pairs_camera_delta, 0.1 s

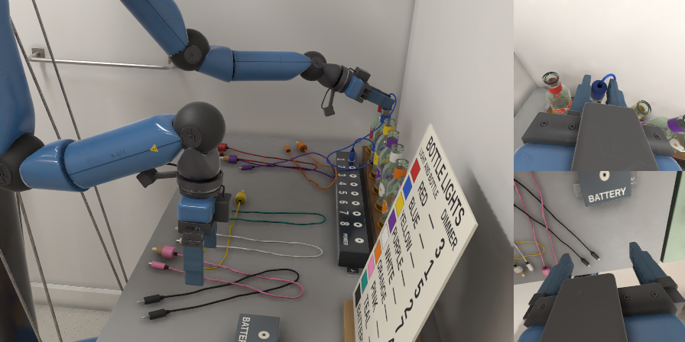R -89 139 906, -3 90 43, -12 43 -90, 94. L 341 -185 1492, 90 37 24, 6 43 -90, 28. Base. Camera 675, 3 -90 -43

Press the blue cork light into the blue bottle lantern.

R: position x=+0 y=+0 z=+0 | L: position x=+0 y=+0 z=+0 rotation rx=+0.1 ry=+0.0 rz=+0.0 grip=+12 | base forward=+0 left=+0 turn_left=+0.0
